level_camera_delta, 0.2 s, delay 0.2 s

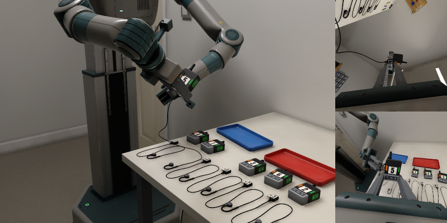R 28 269 971, 38 64 67, 70 28 -66, 49. L 25 292 1077, 4 -25 -97, 79 -58 18, 21. Camera 529, 0 32 95, 100 2 0

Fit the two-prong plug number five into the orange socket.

R500500500500500500490 L487471499472516478479
